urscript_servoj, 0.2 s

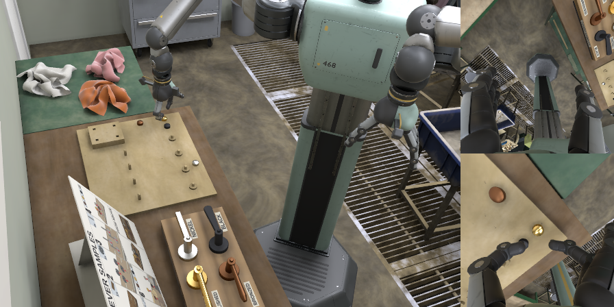R joints 87 135 -126 109 -56 -12 -117, 25 -603 50, -6 0 -100, -100 4 6, 35, tips 0 -27 129, 23 102 129, 0 25 131, -23 102 130. L joints 129 33 -96 124 -84 36 -89, 394 116 427, 0 0 -100, 0 -100 0, 126, tips 0 76 145, 23 -74 147, 0 -74 147, -23 -74 147. Torso joints 874. Base. Camera 1307 -10 1160, -71 -18 -68, -31 95 6
servoj([1.5246, 2.3538, -2.1970, 1.9005, -0.9825, -0.2028, -2.0407]) # right
rq_move(185) # right
set_thumb([0.000, -0.027, 0.129]) # right
set_index([0.023, 0.102, 0.129]) # right
set_middle([0.000, 0.025, 0.131]) # right
set_ring([-0.023, 0.102, 0.130]) # right
servoj([2.2499, 0.5759, -1.6776, 2.1701, -1.4666, 0.6197, -1.5454]) # left
rq_move(0) # left
set_thumb([0.000, 0.076, 0.145]) # left
set_index([0.023, -0.074, 0.147]) # left
set_middle([0.000, -0.074, 0.147]) # left
set_ring([-0.023, -0.074, 0.147]) # left
set_torso([0.874])
set_base([0.000, 0.000, 0.0000])

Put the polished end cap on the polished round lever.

servoj([1.5579, 2.3590, -2.2340, 1.8497, -0.9655, -0.2068, -2.0775]) # right
rq_move(184) # right
set_index([0.023, 0.103, 0.129]) # right
set_middle([0.000, 0.026, 0.131]) # right
servoj([2.2389, 0.5767, -1.6831, 2.1770, -1.4583, 0.6053, -1.5381]) # left
set_torso([0.880])
set_base([0.000, 0.000, 0.0001])
